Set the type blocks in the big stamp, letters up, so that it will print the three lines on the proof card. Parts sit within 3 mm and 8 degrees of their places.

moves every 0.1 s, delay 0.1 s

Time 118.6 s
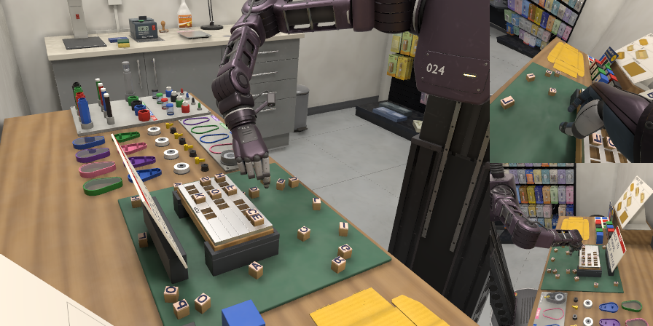C528 R512598421522598500514497401012t512522605i513557605m506536561r492534554l482532549e509528501

R552511479502514495500m500501501r500500501
R552510479502514494500r500499501
R551510480501513494500
R546510481501513495500
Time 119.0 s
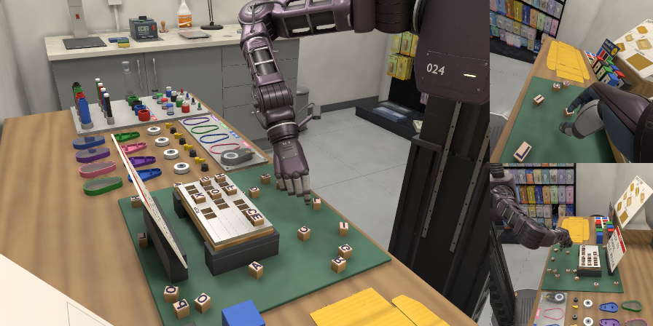C528 R532603412530596498495499400012t512522605i513557605m506536562r492534555l482532549e507533495

R539509483500512496500
R528508487500509497500
R519507492500506498500
R510507496
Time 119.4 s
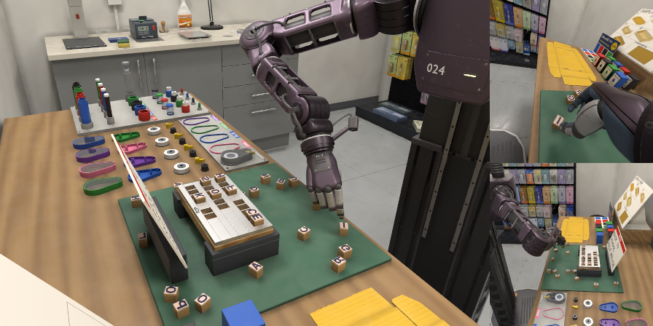C528 R545606407533594494483500401012t512522605i513557605m506536562r492534556l482532549e509544491

R504506498
hold
hold
hold
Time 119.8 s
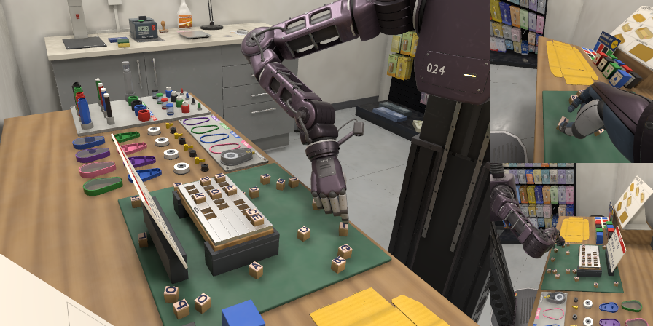C528 R546608406534594494482500402012t512522605i513557605m506536562r492534556l482532549e509546491

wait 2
R501505499t500498500i500502500
R501510499
R501513499
R501513500
R501511500
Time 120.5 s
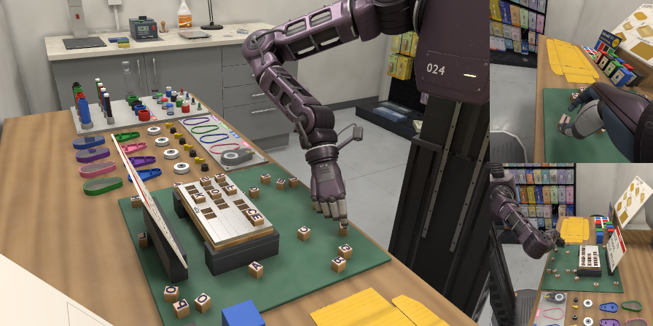C528 R546611406534594494482500402015t512520605i513558605m506537562r492534556l482532549e510548490

R500508500
hold
R501501499
hold
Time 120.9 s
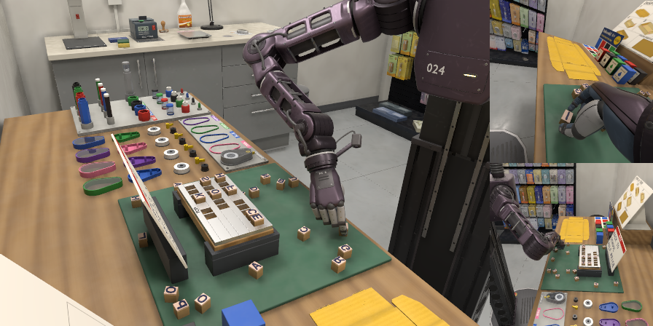C528 R546614406534594494482500402015t512520605i513559605m506537562r492534556l482532549e510549490

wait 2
Rt500506500i500496500
hold
Rt500506500i500496500
Rt500505500i500496500
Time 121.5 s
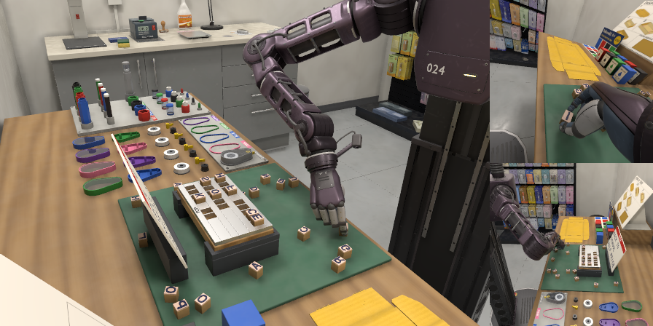C528 R546614406534594494482500402009t512525605i513556605m506537562r492534556l482532549e510549490

Rt500503499i500497499
Rt501508497i501493498m500500499r500500498l501501499
Rt501513495i502488496m500500497l501501498
Ri502487496r500500497
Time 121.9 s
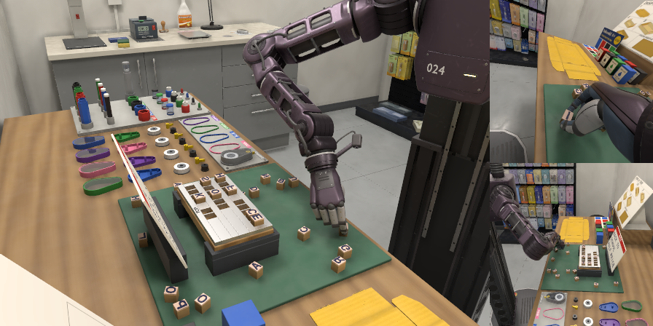C528 R546614406534594494482500402007t513526604i513555605m506537562r492534555l482533549e510549490

Rm500500497l501500498
Rm500500497r500500498l500500498
Rr500500498
Rm500500497r500500498l500500498
R501495499
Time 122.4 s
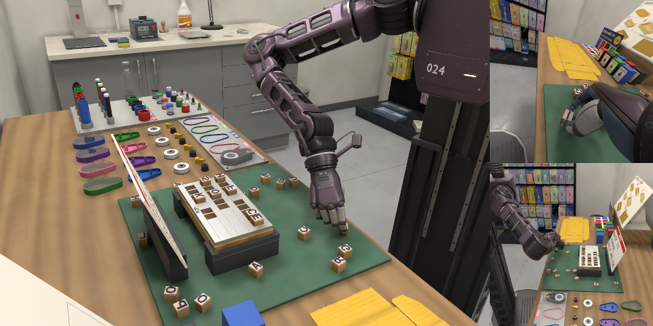C528 R546614406534594494482500402006t512527604i513554605m506537557r492534551l482533546e510549490

R500488499m500500497r500500498l500501498
R496481499500502499500
R489479499501506498500
R478479498502512496500m500501499r500501498l500501499e496482508
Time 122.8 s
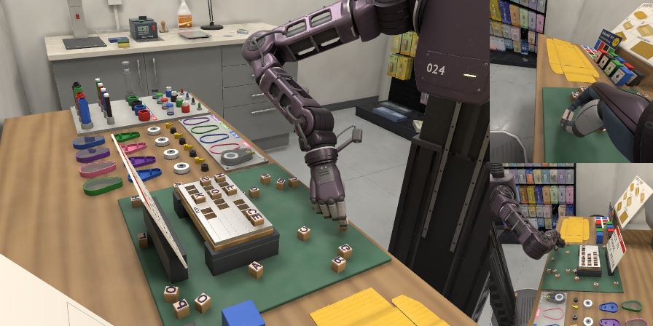C528 R544609406534594493480500402006t512527604i513554605m506537554r492534549l482534544e509546491

R466480498503519494500e497481510
R455481497503524491500e498481512
R448482497503528490500e499483512
R444481497502531489500
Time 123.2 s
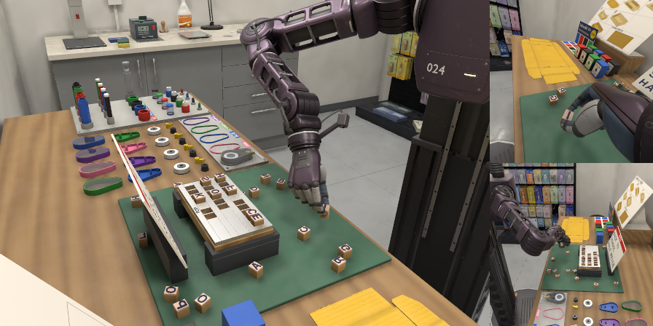C528 R530601405541590487455507411007t512527604i513554605m506538553r492534548l482535543e508539495

R444481497501532489500m500500499r500501499
R447482497500530489500
R450485497499528491500
R459491498498523493500
